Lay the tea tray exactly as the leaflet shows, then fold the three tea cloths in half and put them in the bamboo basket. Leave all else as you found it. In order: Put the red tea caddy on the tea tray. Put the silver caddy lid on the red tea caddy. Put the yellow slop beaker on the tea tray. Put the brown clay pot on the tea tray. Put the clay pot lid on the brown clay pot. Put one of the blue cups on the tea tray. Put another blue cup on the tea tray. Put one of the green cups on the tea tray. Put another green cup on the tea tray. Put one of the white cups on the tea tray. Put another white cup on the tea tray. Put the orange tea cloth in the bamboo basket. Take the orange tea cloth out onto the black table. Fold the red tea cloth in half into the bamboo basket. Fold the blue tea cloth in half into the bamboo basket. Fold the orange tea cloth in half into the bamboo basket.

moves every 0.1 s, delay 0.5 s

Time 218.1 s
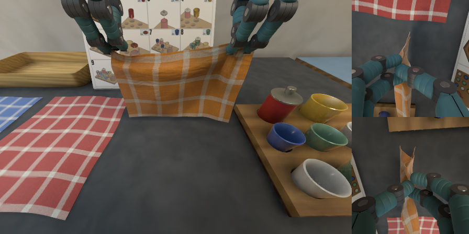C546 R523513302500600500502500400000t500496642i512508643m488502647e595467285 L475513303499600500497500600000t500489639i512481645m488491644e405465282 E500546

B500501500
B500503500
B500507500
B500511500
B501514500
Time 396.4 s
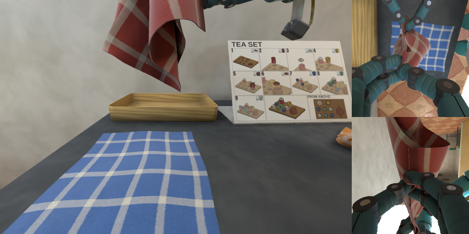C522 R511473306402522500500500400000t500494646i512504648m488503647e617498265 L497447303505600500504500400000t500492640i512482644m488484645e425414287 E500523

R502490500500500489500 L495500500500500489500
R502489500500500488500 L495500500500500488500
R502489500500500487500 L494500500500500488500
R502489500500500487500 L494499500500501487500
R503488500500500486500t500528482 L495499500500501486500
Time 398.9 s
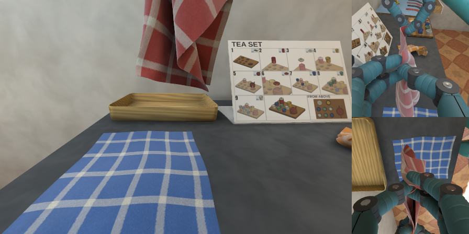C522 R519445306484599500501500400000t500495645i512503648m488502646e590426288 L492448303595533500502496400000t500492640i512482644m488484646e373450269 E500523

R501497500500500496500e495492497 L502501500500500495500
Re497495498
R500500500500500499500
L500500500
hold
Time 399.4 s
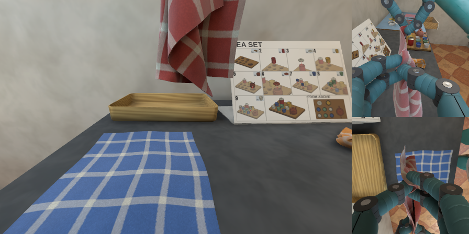C523 R522445304497600500500500400000t500496645i512503648m488502646e586422284 L496452301598519500501496400000t500492640i512482644m488484646e374460267 E500523

hold
Lt500487491i500512496m500518493
Lt500505500i500504499m500507497
Lt500527505i500494502m500494500
Lt500532505i500490502m500488500
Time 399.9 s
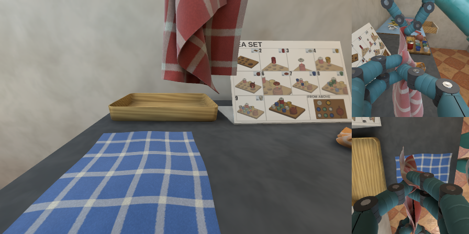C522 R520441306500600500501500400000t500496645i512503648m488502646e583417285 L494448303599517500501496400000t500492640i512482644m488484646e372457269 E500523

Lt500531504i500489502m500485501
Lt500519501i500493501m500490501
Lt500509501m500496501
Lt500503500
hold
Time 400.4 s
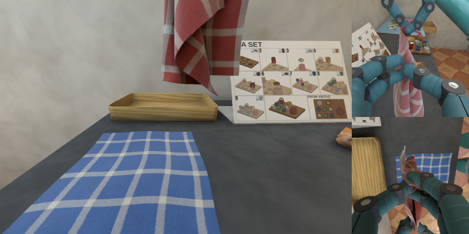C522 R520441306500600500501500400000t500496645i512503648m488502646e583417285 L494448303599517500501496400015t500511644i512479645m488481646e372457269 E500523

hold
hold
hold
L499500500
L495499500
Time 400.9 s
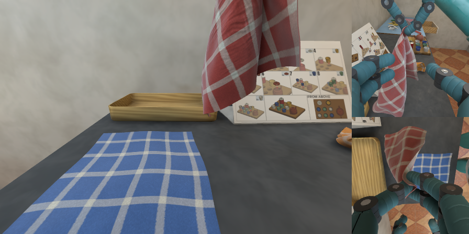C522 R520441306500600500501500400000t500496645i512503648m488502646e583417285 L494448303599517500501496400040t500529645i512472646m488472647e372457269 E500523

L491498500
L487498500
L487498500
hold
hold
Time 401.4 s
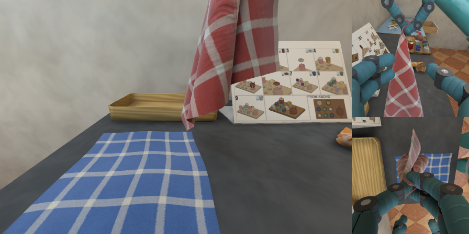C522 R520441306500600500501500400000t500496645i512503648m488502646e583417285 L493448303599517500501496400040t500529645i512472646m488472647e372458268 E500523

hold
hold
hold
hold
hold
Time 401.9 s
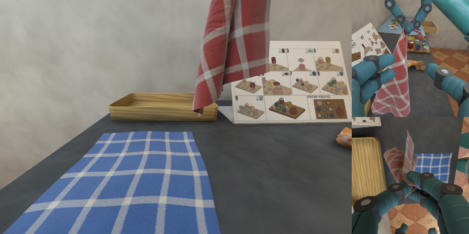C522 R520441306500600500501500400000t500496645i512503648m488502646e583417285 L489447303599517501501496400040t500529645i512472646m488472647e370458265 E500523

hold
hold
hold
hold
L498502500
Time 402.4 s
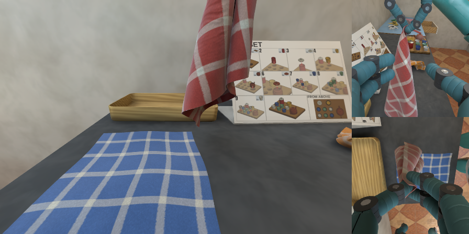C522 R520441306500600500501500400000t500496645i512503648m488502646e583417285 L489447303599517500501496400040t500529645i512472646m488472647e370458265 E500523

L497505501
L496507502
L495508502
L494511503
L493513503
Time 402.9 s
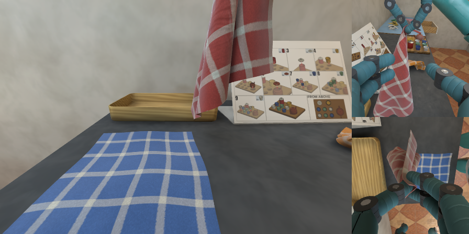C522 R520441306500600500501500400000t500496645i512503648m488502646e583417285 L488448303599517500501496400040t500529645i512472646m488472647e369458264 E500523

L492515504
L490518505
L490521505
L490522505e496509493
L491523505e497508494
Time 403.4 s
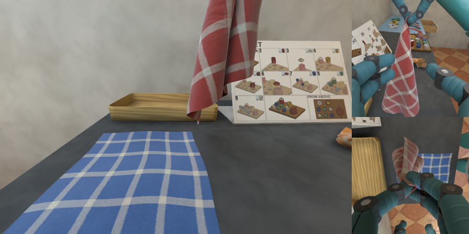C522 R520441306500600500501500400000t500496645i512503648m488502646e583417285 L485453304599517500501496400040t500529645i512472646m488472647e368462262 E500523

L492525505
L494525505
L496526505
L497526504
L498525504e502521499
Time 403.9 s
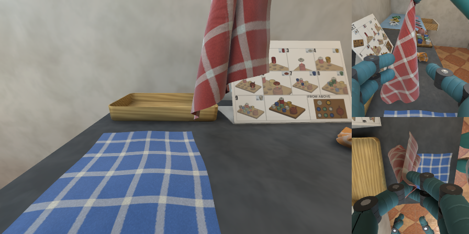C522 R520441306500600500501500400000t500496645i512503648m488502646e583417285 L480465307599517501501496400040t500529645i512472646m488472647e366467259 E500523

L499524504e503522499
L499522504e504520500
L499520503e504519499
L500519503e504518499
L499517503e504517498
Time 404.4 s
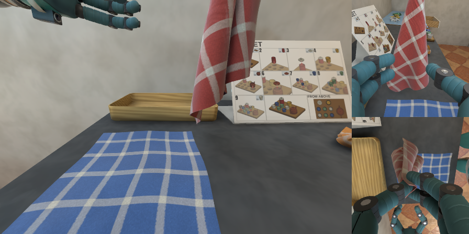C522 R520441306500600500501500400000t500496645i512503648m488502646e583417285 L478479309599517501501496400040t500529645i512472646m488472647e366476257 E500523

L499516502e505518499
L500513502e504514499
L500512502
L499509502
R500500500 L499508501
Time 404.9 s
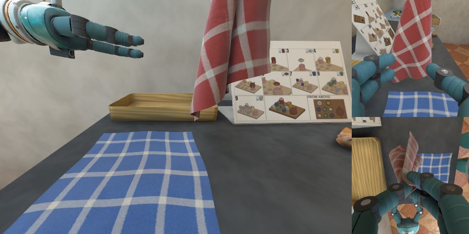C523 R523445304500600500500500400000t500496645i512503648m488502646e585421283 L480494309599517500501496400040t500529645i512472646m488472647e370491255 E500523

L500506501
L500505501e503507500
Le502506499
hold
L500500500
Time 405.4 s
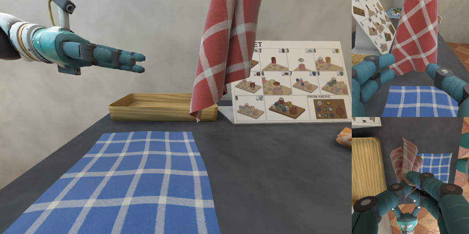C522 R520441306500600500501500400000t500496645i512503648m488502646e583417285 L477496312599517501501496400040t500529645i512472646m488472647e370493256 E500523

hold
hold
hold
hold
hold
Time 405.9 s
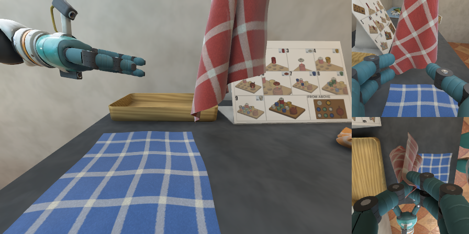C522 R520441306500600500501500400000t500496645i512503648m488502646e583417285 L477497312599517501501496400040t500529645i512472646m488472647e370495256 E500523

hold
hold
hold
hold
hold
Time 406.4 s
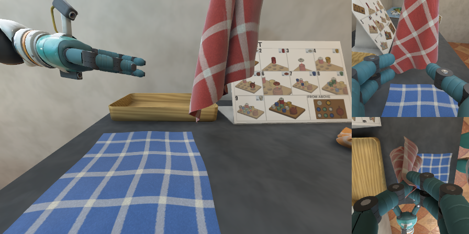C522 R520441306500600500501500400000t500496645i512503648m488502646e583417285 L477497312599517501501496400040t500529645i512472646m488472647e370495256 E500523

hold
hold
hold
hold
hold
hold
